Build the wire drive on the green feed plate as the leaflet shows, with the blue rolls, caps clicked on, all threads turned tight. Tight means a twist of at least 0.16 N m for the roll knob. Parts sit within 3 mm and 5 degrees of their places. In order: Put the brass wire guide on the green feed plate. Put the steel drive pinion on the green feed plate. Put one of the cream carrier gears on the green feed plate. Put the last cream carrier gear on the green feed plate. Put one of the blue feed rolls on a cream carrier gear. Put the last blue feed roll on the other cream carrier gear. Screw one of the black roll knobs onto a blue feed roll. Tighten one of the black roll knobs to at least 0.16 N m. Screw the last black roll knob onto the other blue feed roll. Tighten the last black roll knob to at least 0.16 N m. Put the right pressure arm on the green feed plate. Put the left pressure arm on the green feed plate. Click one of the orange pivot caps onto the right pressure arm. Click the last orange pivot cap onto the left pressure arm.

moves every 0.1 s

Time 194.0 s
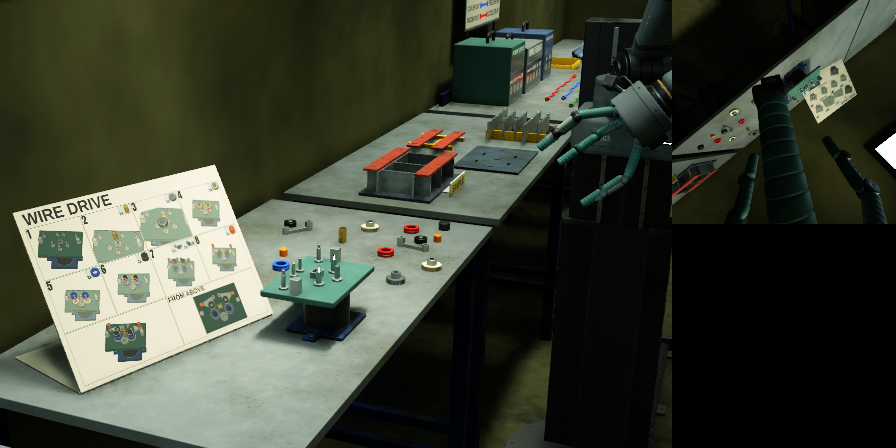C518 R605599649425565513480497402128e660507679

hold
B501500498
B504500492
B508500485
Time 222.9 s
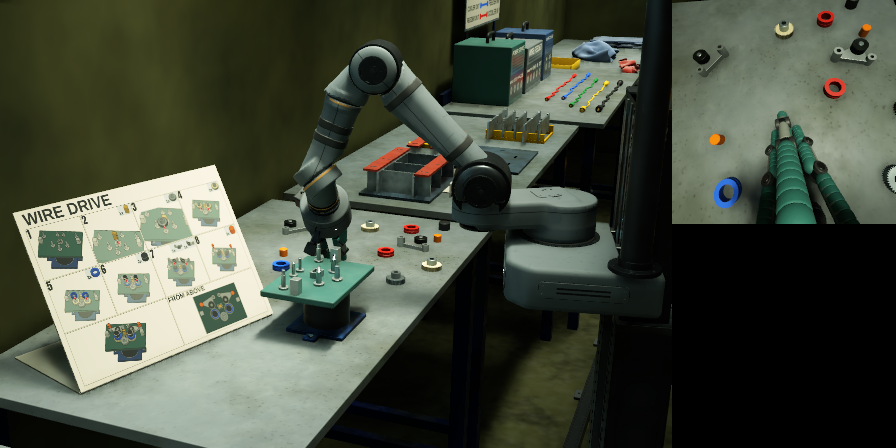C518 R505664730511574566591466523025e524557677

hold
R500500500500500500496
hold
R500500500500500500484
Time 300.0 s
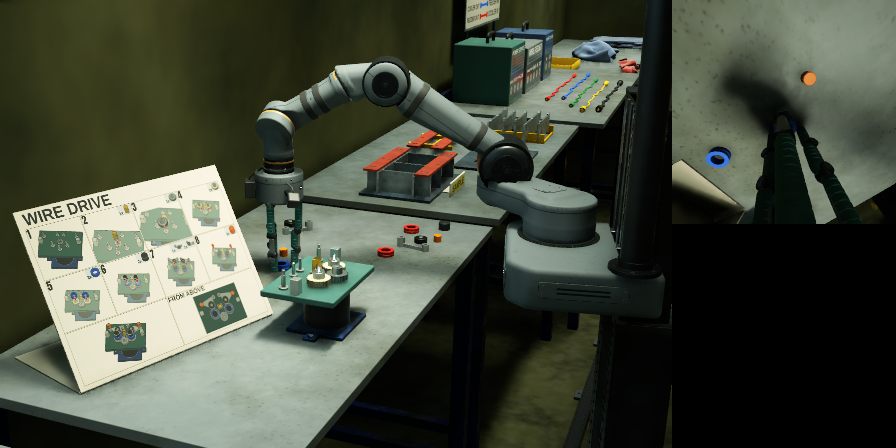C518 R476666717500600500543500590038e530569712

hold
hold
hold
hold
hold
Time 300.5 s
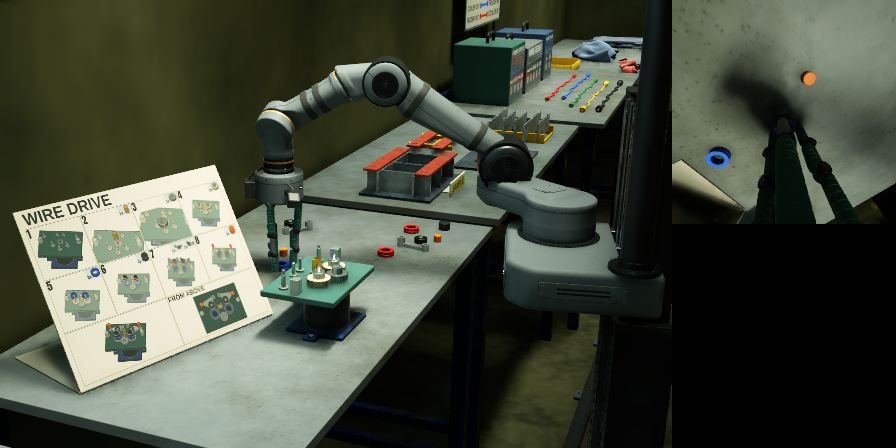C518 R476666717500600500543500590036e530569712

R500493500501500502500
R501486499501500505500
R503478496503500510500
R506473492504500514500
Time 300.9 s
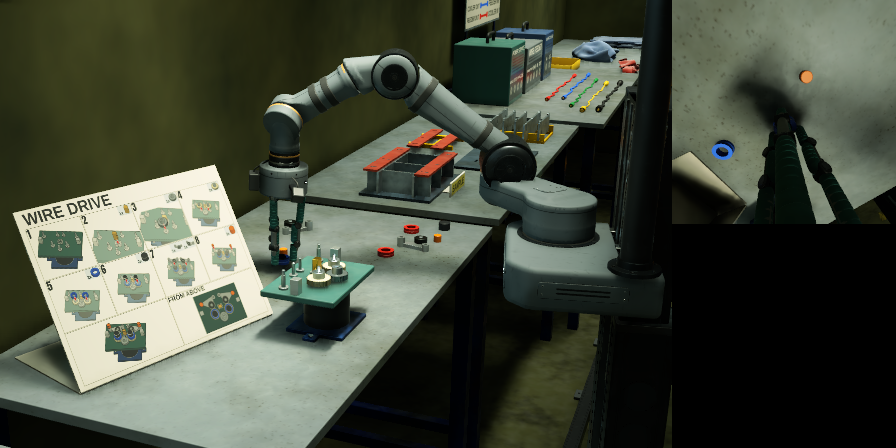C518 R476660716492600503543501590036e537564711

R509469485504500516500
R512467478503500517500
R515467470502500516500
R518468463501500513500
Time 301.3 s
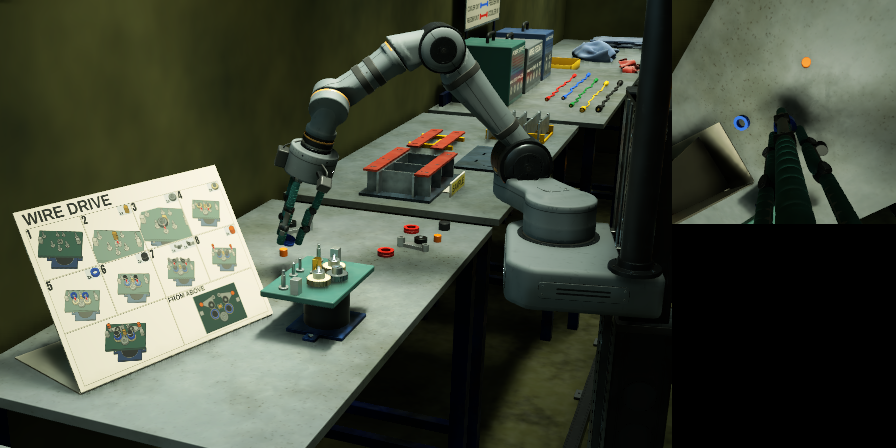C518 R481647707467594508542507590036e558551707

R519470459499500508500
R519473457497500504500
R519477456496500499500
R519479454495499496500
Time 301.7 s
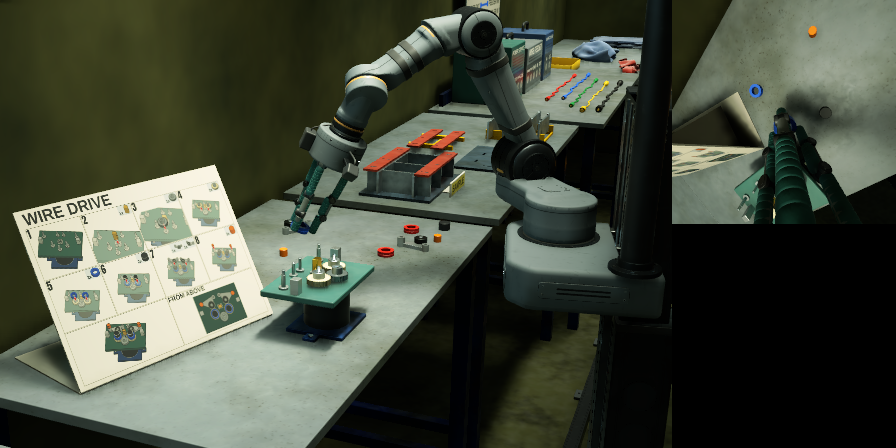C518 R489636691458591506541513590036e571544702

R519482451494499493500
R520485450494500491500
R520489449495500489500
R520494450497499488500
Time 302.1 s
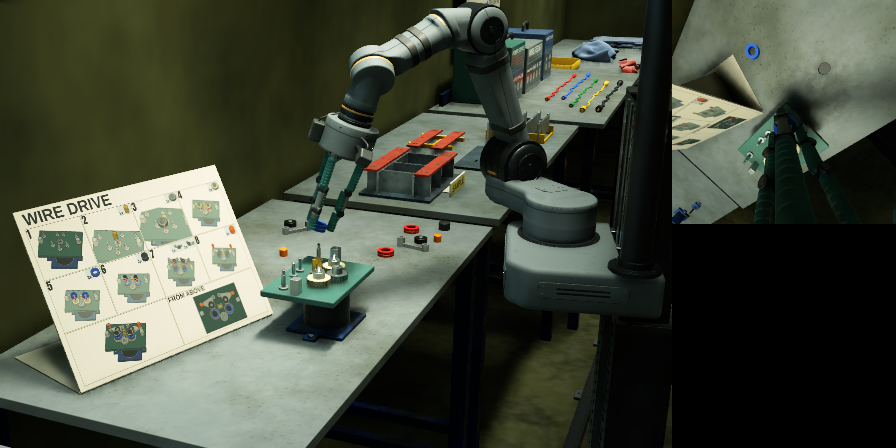C518 R498628671468595499542516590036e571542696

R518503455498500489500
R515511462499500491500
R509516477e491508486
R504518491e496508494
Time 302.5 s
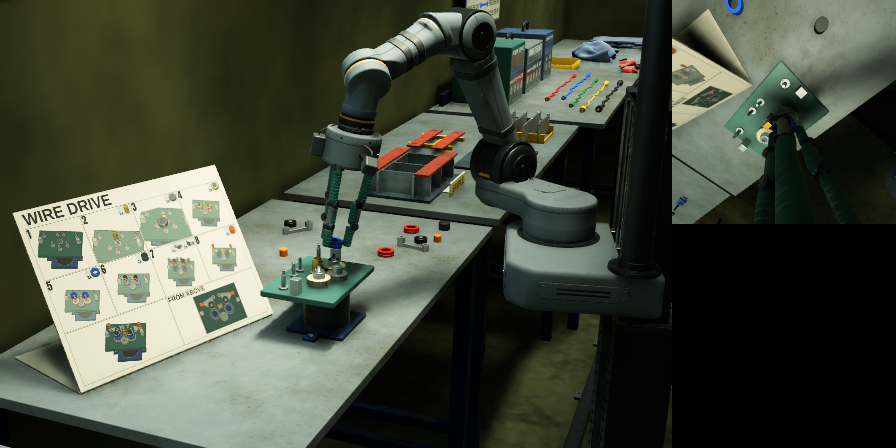C518 R505631652482598497543511590036e565544688

R502514499
R500507501
R499503500
R500501500
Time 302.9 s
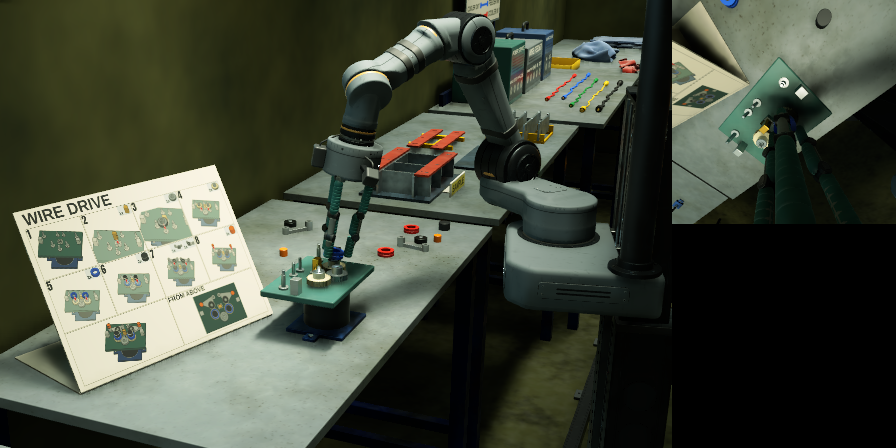C518 R505635652482598496543512590036e565545688

hold
hold
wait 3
R500501500
R500502500
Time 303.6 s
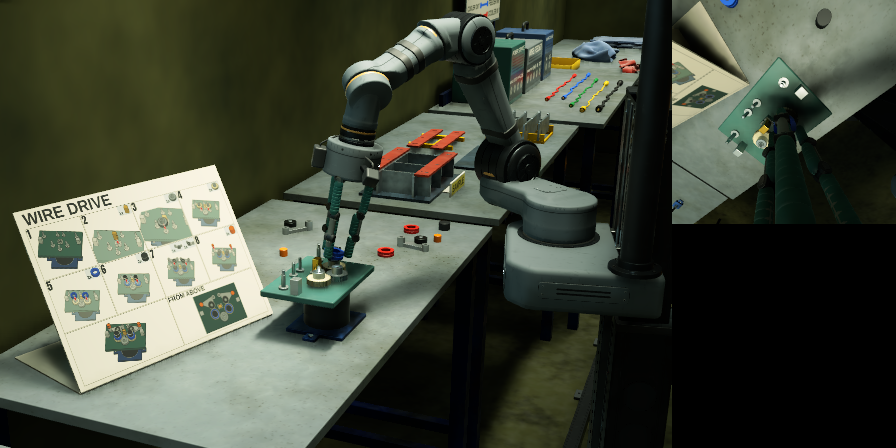C518 R505635652481598496543512590036e565545688

R501504501
R501504501
R500504500
R499505500
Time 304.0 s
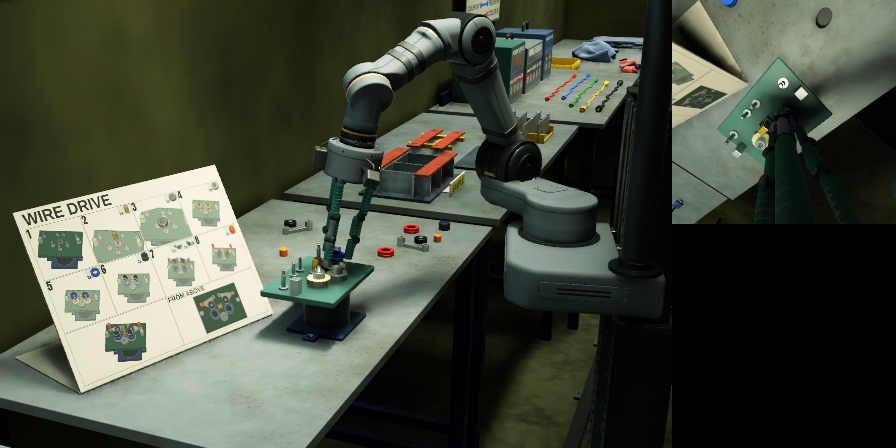C518 R505636652481598496543512590036e565545688

R499505500501500498500
R498505500501500496500
R497505500502500493500
R497505499502500491500
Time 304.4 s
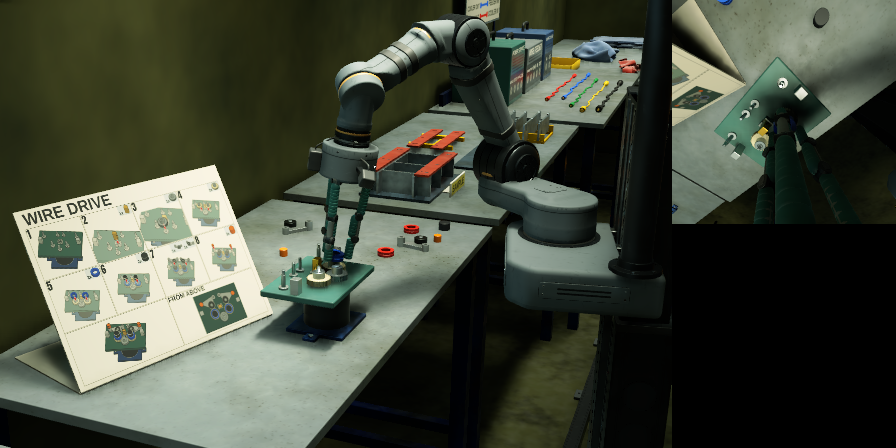C518 R505636652486599497543509590036e561547686

R497505500502500491500
R498506500502501492500
R499508500501501495500
R500509500500500498500
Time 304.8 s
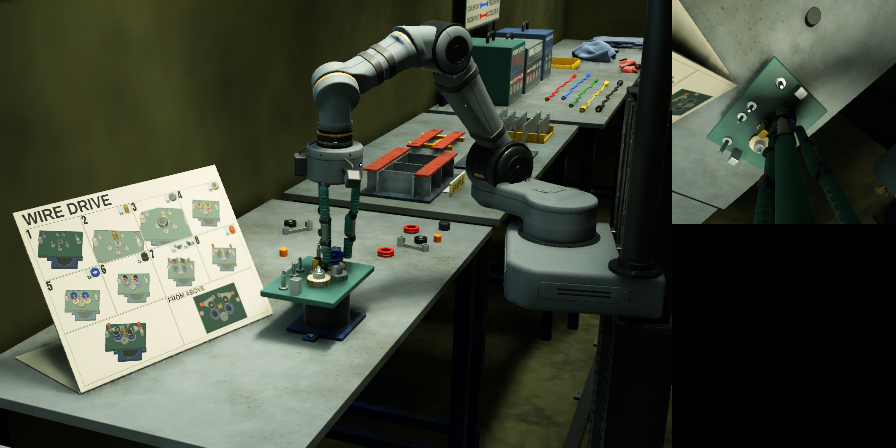C518 R504637652499600500544500590036e553549682

R499500500500500500500
R500498500
hold
R501500500
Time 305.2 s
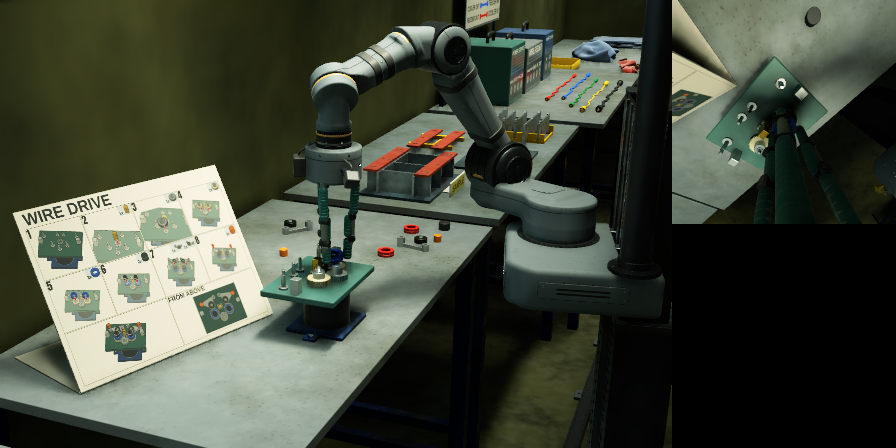C518 R504637652500600500544500590036e553549682

hold
hold
R500498500
R501496500
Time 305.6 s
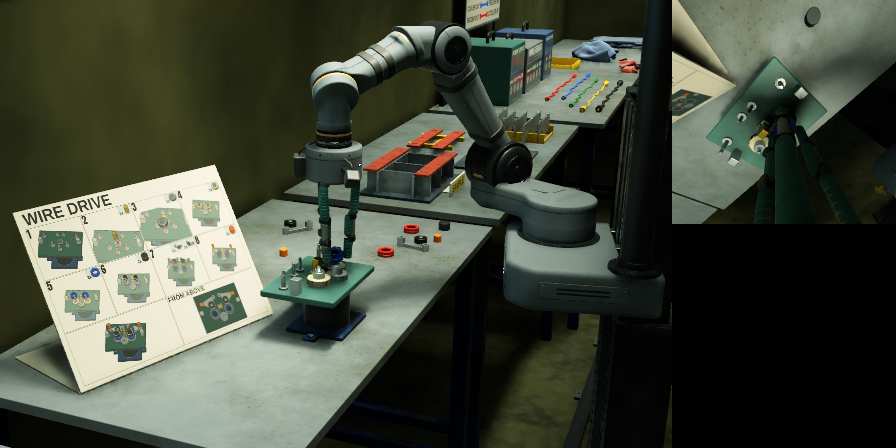C518 R504636652499600500544500590036e553549683

R501496500499500505500
R501497501498500510500
R502497501497500512500
R502497500497500511500
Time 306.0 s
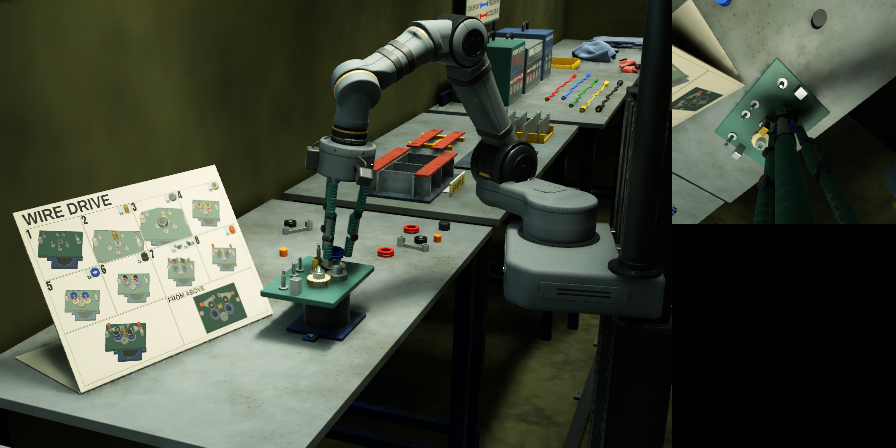C518 R505635652488599498544507589036e561546686

R501499500498500507500
hold
R500500500
hold
